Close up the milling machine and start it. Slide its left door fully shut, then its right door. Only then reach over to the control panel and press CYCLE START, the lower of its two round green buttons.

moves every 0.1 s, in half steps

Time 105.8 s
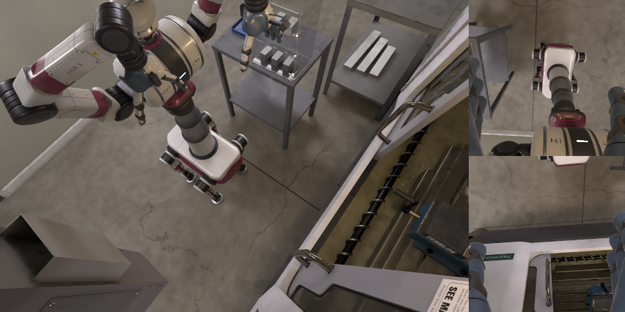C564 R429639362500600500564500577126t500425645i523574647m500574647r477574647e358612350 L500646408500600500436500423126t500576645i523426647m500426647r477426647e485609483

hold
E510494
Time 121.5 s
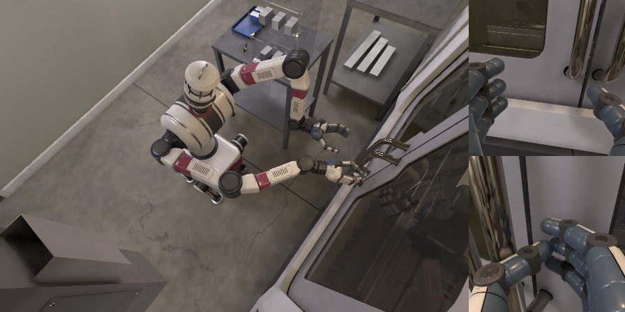C564 R597765347598510481481500402000t500497640i523503646m500510648r477503646e462756338 L590789398584503445445500416085t500552645i523449647m500449647r477450647e537711453

R520500524
R514500516 L501502502
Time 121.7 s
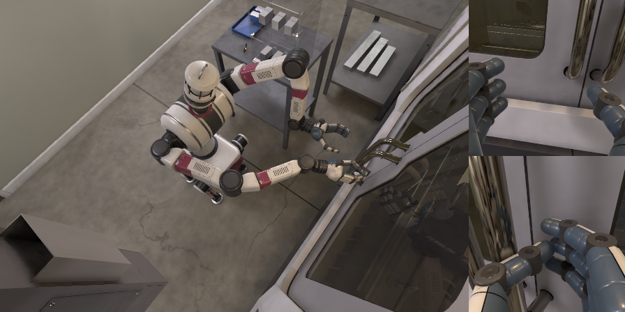C564 R597765347598510481481500402000t500499640i523503646m500510649r477503646e463755340 L590789398584503445445500416085t500552645i523449647m500449647r477450647e537711453

hold
hold
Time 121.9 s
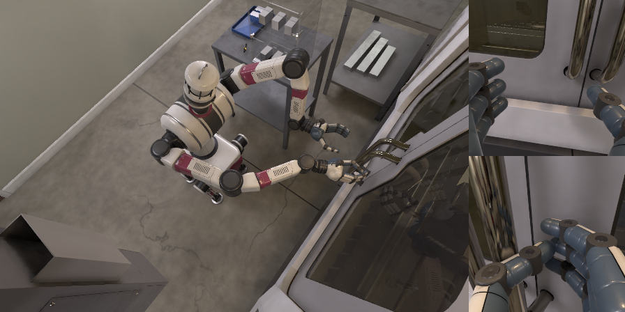C564 R597765348598510481481500402000t500499640i523503646m500511649r477503646e463755340 L590789398584503445445500416085t500552645i523449647m500449647r477450647e537711453

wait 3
Rt500493503 L505504502
hold
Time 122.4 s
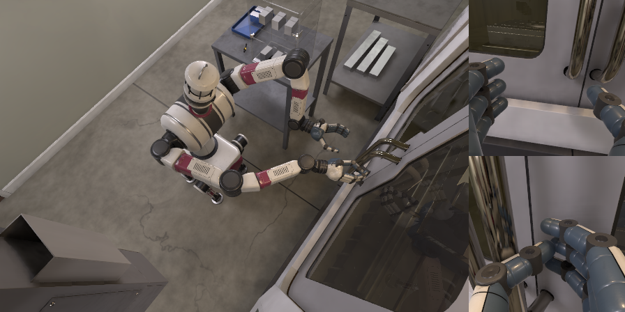C564 R597765348598510481481500402000t500499640i523503646m500511649r477503646e463755340 L590789398584503445445500416085t500552645i523449647m500449647r477450647e537711453

L505504502
hold
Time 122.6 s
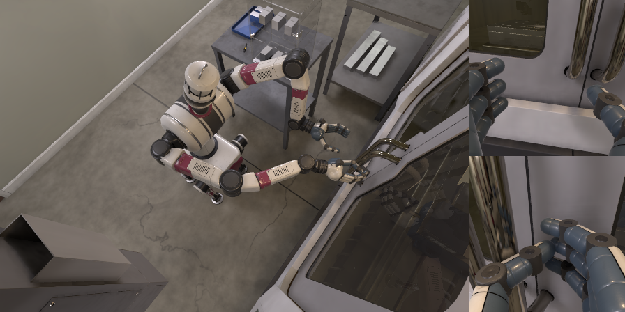C564 R597765348598510481481500402000t500500640i523503646m500511649r477503646e463755340 L591789398584503445445500416085t500552645i523449647m500449647r477450647e538711453

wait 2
E494499
E474494
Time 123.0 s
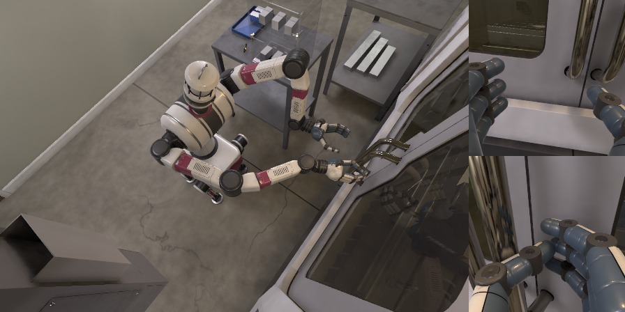C564 R597765348598510481481500402000t500500640i523503646m500511649r477503646e463755340 L591789398584503445445500416085t500552645i523449647m500449647r477450647e538711453

Rm500497498 E444487
E411479
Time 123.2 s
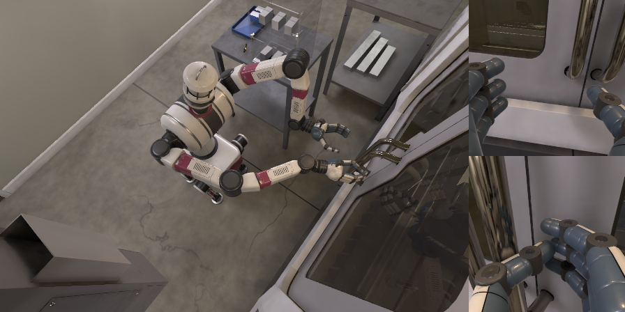C564 R597765348598510481481500402000t500500639i523503646m500511648r477503646e463755340 L591789398584503445445500416085t500552645i523449647m500449647r477450647e538711453

E382473
Rm500496499 E362468
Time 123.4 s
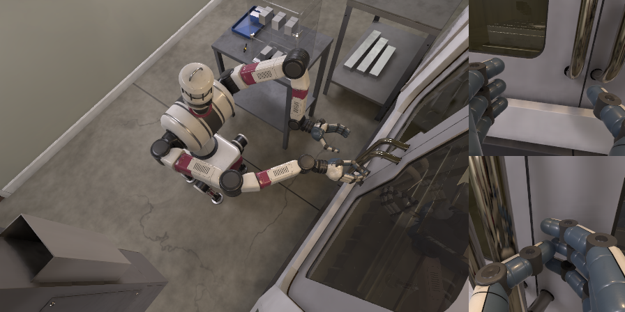C564 R597765348598510481481500402000t500500639i523503646m500511648r477503646e463755340 L591789398584503445445500416085t500552645i523449647m500449647r477450647e538712453

E352465
E352465
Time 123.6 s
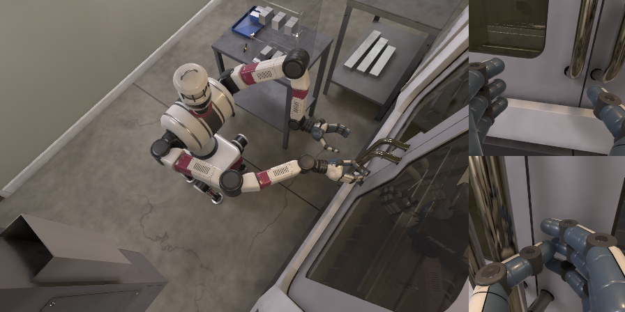C564 R597765348598510481481500402000t500500639i523503646m500511648r477503646e463755340 L591789398584503445445500416085t500552645i523449647m500449647r477450647e538712453

E364468
E385474
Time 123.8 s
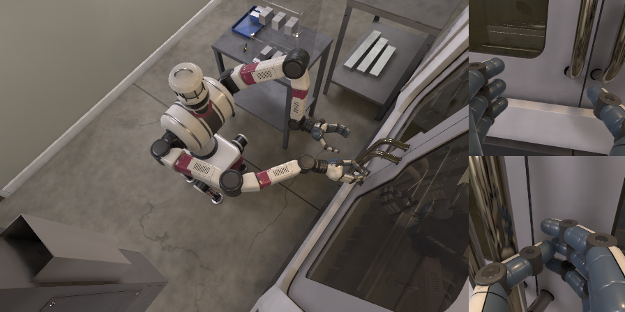C564 R597765348598510481481500402000t500500639i523503646m500511648r477503646e463755340 L591789398584503445445500416085t500552645i523449647m500449647r477450647e538712453

E415481
E450488
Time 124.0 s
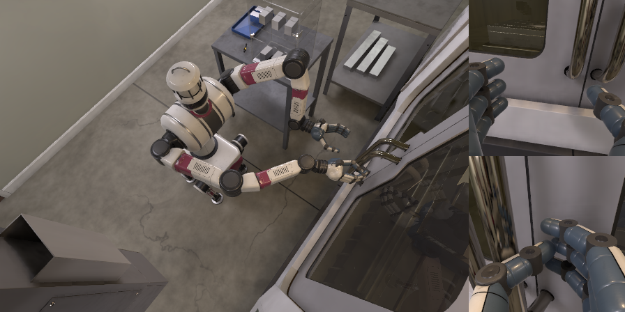C564 R597765348598510481481500402000t500500639i523503646m500511648r477503646e463755340 L591789398584503445445500416085t500552645i523449647m500449647r477450647e538711453

hold
hold
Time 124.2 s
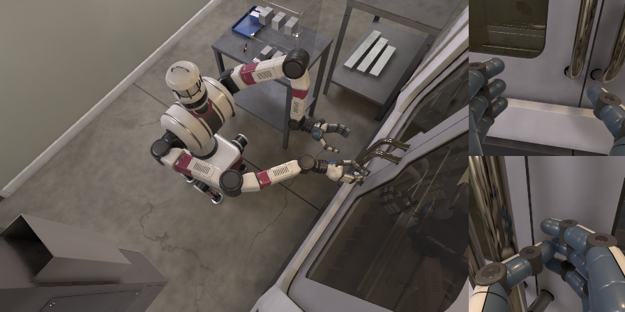C564 R597765348598510481481500402000t500500639i523503646m500511648r477503646e463755340 L591789398584503445445500416085t500552645i523449647m500449647r477450647e538711453

hold
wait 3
R508500513
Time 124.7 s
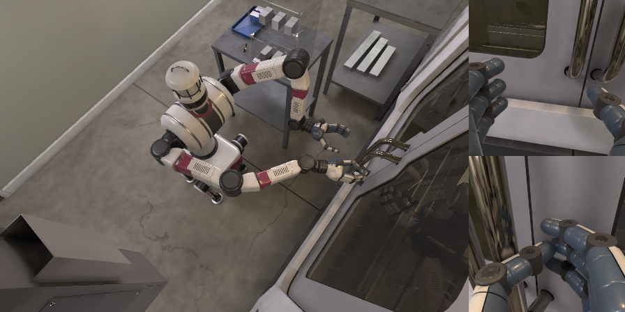C564 R597765348598510481481500402000t500500639i523503646m500511648r477503646e463755340 L591789398584503445445500416085t500552645i523449647m500449647r477450647e538712453

R498500512
R479498509500506502500
